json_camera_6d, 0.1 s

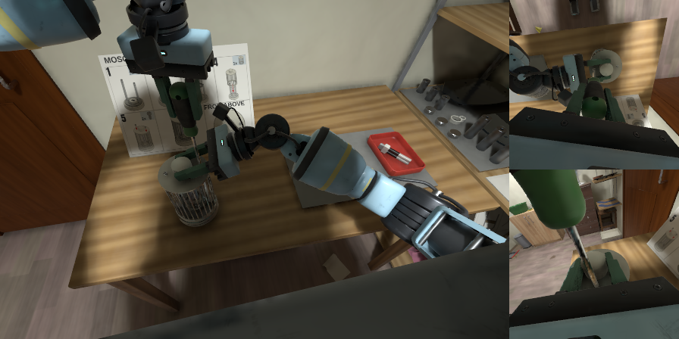R -158 -7 501, -94 33 14, -18 -77 61, 40. L -118 -101 394, -1 63 78, -99 -12 9, 32. Base. Head -12 52. Camera 1337, 0 -61 -79
{"right": {"position": [-0.158, -0.007, 0.501], "rotation": [-0.304, -0.549, -0.779, -0.179, -0.770, 0.612], "gripper": 0.040}, "left": {"position": [-0.118, -0.101, 0.394], "rotation": [-0.148, 0.771, -0.620, -0.989, -0.121, 0.085], "gripper": 0.032}, "base": [0.000, 0.000, 0.000], "head": [-0.209, 0.909]}

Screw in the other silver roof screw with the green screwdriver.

{"right": {"position": [-0.158, -0.006, 0.502], "rotation": [-0.307, -0.547, -0.779, -0.180, -0.770, 0.612], "gripper": 0.001}, "left": {"position": [-0.118, -0.099, 0.396], "rotation": [-0.160, 0.770, -0.617, -0.987, -0.131, 0.093], "gripper": 0.000}, "base": [0.000, 0.000, 0.000], "head": [-0.208, 0.909]}
